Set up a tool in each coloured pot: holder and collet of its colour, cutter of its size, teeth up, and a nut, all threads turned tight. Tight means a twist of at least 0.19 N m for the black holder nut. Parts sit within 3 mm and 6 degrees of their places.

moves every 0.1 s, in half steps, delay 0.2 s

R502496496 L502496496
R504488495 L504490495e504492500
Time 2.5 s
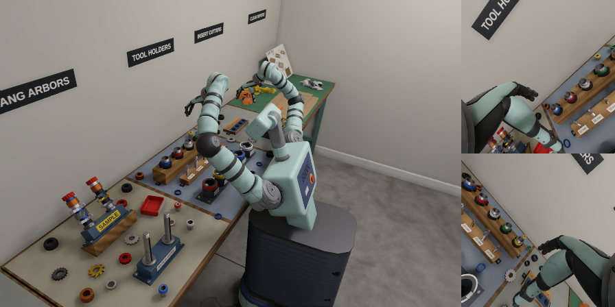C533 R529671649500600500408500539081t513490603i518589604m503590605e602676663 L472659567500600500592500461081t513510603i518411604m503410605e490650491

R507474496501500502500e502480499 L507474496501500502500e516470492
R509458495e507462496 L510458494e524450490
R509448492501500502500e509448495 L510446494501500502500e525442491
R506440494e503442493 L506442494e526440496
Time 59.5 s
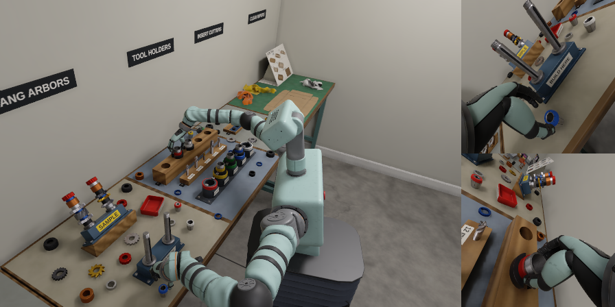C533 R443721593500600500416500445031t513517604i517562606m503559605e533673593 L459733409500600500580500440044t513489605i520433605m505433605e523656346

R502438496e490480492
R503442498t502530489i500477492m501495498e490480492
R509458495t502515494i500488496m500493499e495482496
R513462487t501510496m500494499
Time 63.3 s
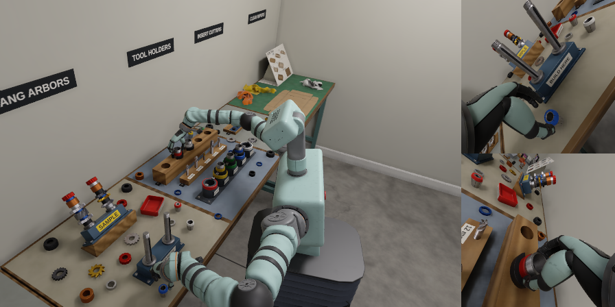C533 R443725594500600500416500446035t513515605i518564605m503562605e532676593 L459733409500600500580500440044t513489605i520433605m505433605e522656346

Rt502524493i499483496m500492497
Rt503530490i499479494m501489496
hold
Rt503529490i499478494m501488497
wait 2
R502488499i500479494m500488496
R502478499
R503466498
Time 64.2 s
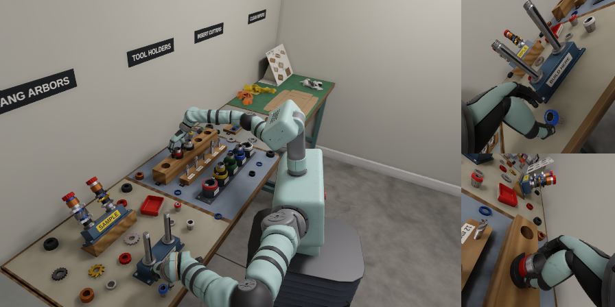C533 R443724594500600500416500445031t513517604i518562605m503560605e532675593 L459733409500600500580500440044t513489605i520433605m505433605e522656346

R503454498
R505442497
R505442497e494476494
R502448496e493476493
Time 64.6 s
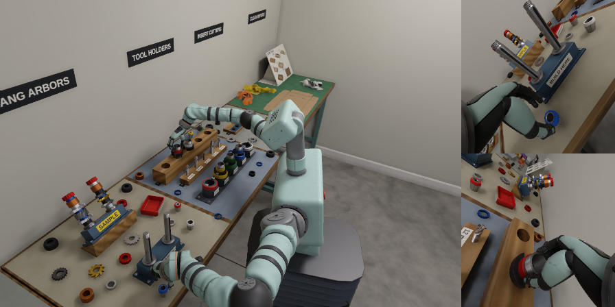C533 R443719594500600500416500446031t513517605i519562605m503560605e533673593 L459733409500600500580500440044t513489605i520433605m505433605e523656346

R503454498e491482494
R503452498e491484494
R505452497e496484493
R512452488500502500500e502482499
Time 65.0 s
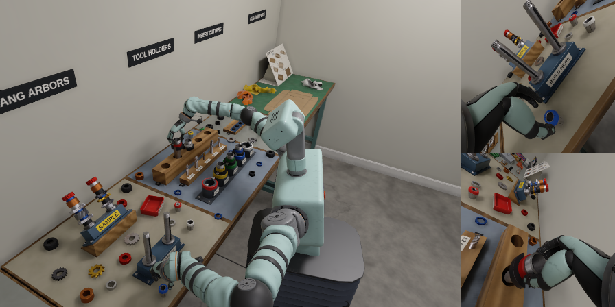C533 R443709594500600500416500446031t513517605i519562605m503560605e533668593 L459733409500600500580500440044t513489605i520433605m505433605e523656346

R520454478e512478504
R531462467500502500500
R542470453500504500500
R551480445500504500500
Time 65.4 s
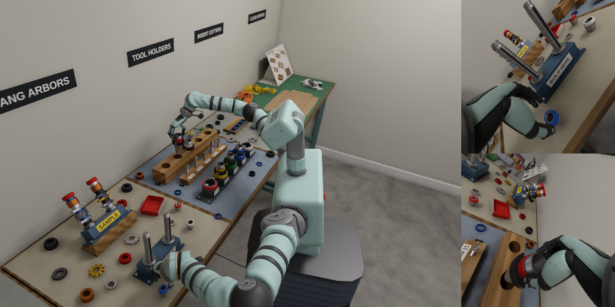C533 R447701590500600500415500447031t513517605i519562605m503560605e538663595 L459733409500600500580500440044t513489605i520433605m505433605e523656346

R551486442
R551490442498502501500
R551490442498504501500
R551490442499504498500
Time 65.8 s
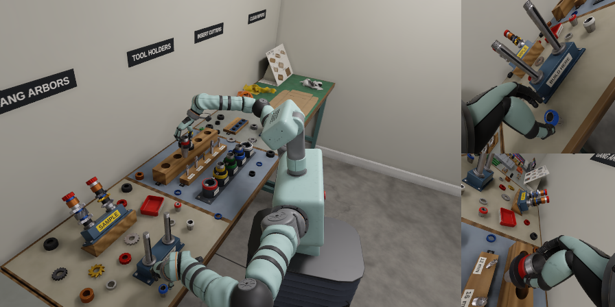C533 R457699578499600501414500449031t513517605i519562605m503560605e549659599 L459733409500600500580500440044t513489605i520433605m505433605e522656346

R551490442499504498500
R552490444
R552488444500502500500
R551488442499504498500
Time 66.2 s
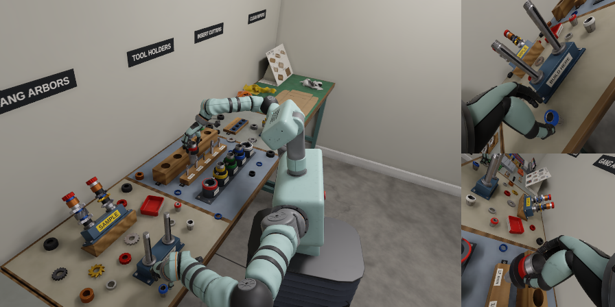C533 R468699565499600501412500452031t513517605i519562605m503560605e558656601 L459733409500600500580500440044t513489605i520433605m505433605e522656346

R551488442
R550490443500502500500
R550492443500504500500
R549498446
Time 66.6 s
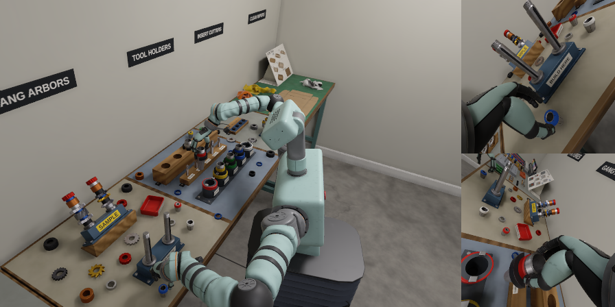C533 R479699553500600501411500454031t513517605i519562605m503560605e563654601 L459733409500600500580500440044t513489605i520433605m505433605e522656346

R545506451499502498500
R533516466t504530489
R519522481498502501500
R508512490
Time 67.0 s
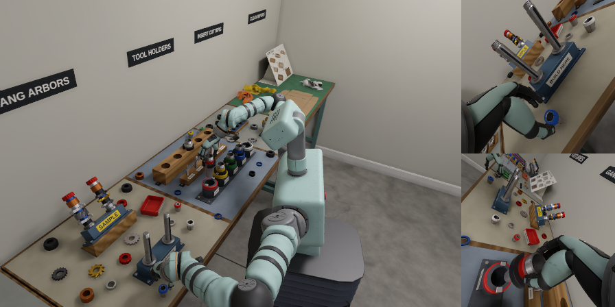C533 R488702543500600501410500456031t513517605i519562605m503560605e565653602 L459733409500600500580500440044t513489605i520433605m505433605e522656346

R503498498
hold
hold
hold
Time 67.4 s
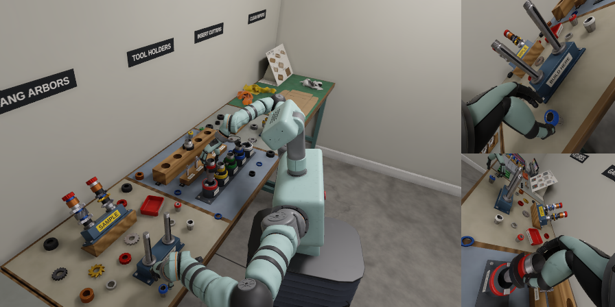C533 R489704542500600500410500456031t514517605i519562605m503560605e565654602 L459733409500600500580500440044t513489605i520433605m505433605e522656346

R502516499e493502500
R500542500e486510499
R500554500e481518500
R503554501t501530489m501490496
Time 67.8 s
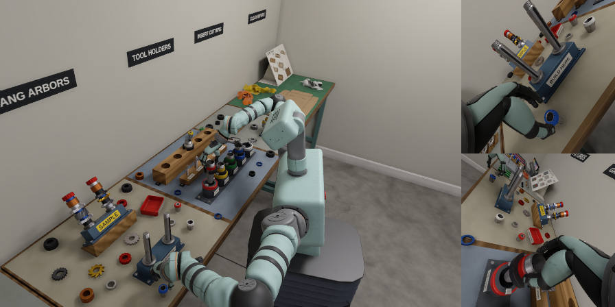C533 R488708542500600500410500456031t514517605i519562605m503560605e564654602 L459733409500600500580500440044t513489605i520433605m505433605e522656346

R504544500500500500500
R504532500
R503522498
R503514498
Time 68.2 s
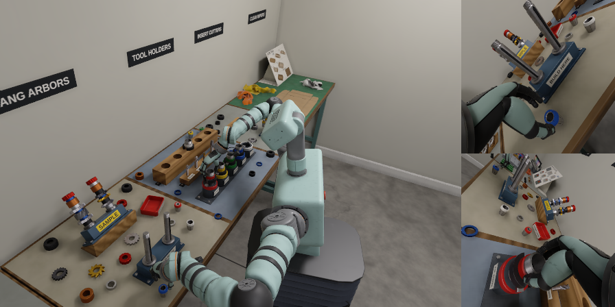C533 R488722542500600500410500456031t513517605i519562605m503560605e561659602 L459733409500600500580500440044t513489605i520433605m505433605e522656346

hold
R502494499
R502494499
hold
hold
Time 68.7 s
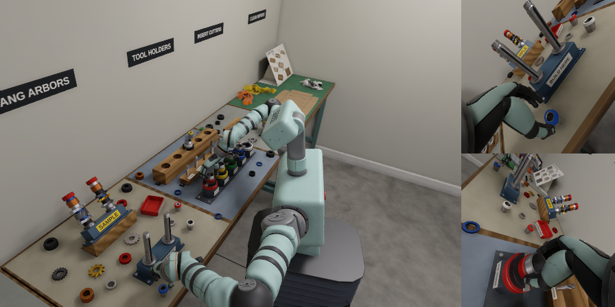C533 R488724542500600500410500456031t513517604i519562605m503560605e560660603 L459733409500600500580500440044t513489605i520433605m505433605e522656346

Rt501516497i499489498m500495499
R503486501t500501500i500500501m500499500
R503470501t500499500i500501500m500501500
R503456501t500499500i500501500m500502500
R498446508500506500500t500498499i500502499m500502499
R491442524500512500500t500498500i500502500m500503500
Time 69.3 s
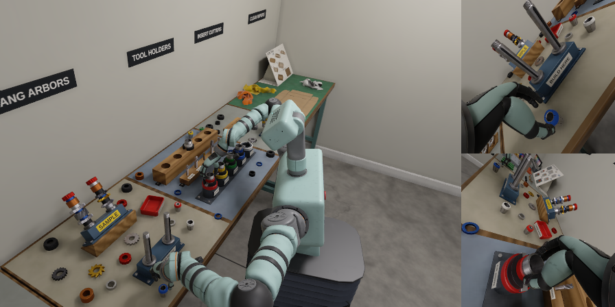C533 R488721542500600500410500456035t513515605i519564606m503561606e562658602 L459733409500600500580500440044t513489605i520433605m505433605e522656346

R479456553500518500500t500492500i500508500m500508500
R466472578500524500500t500490500i499510500m500511500
R459486593500526500500t500492500i499507500m500508500
R459494598500526500500i499503500
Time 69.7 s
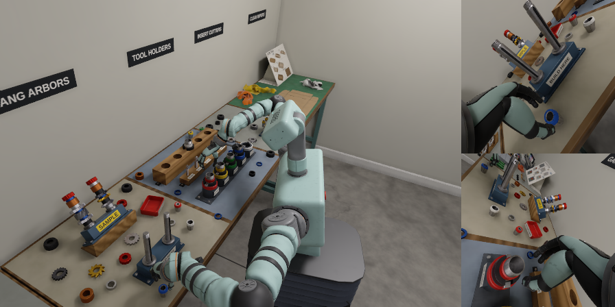C533 R484710551500600500406500466044t513511605i519569606m503567605e566655602 L459733409500600500580500440044t513489605i520433605m505433605e522656346

R459496598501526502500t500499500
R457496597503528501500
R457496597503528501500
R458496596501526502500
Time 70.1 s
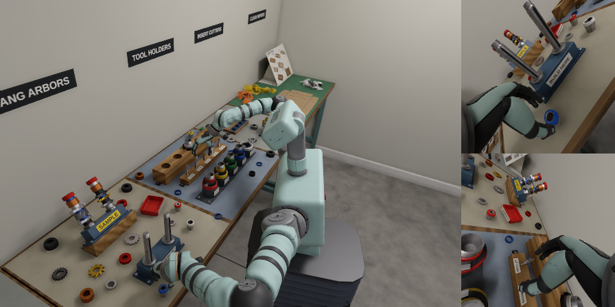C533 R476709569500600499401500483055t513505605i518574606m503573605e567656602 L459733409500600500580500440044t513489605i520433605m505433605e522656346

R458496599501526502500e470506497
R458498599503528501500e465506496
R458498599503528501500
R459502593503526501500
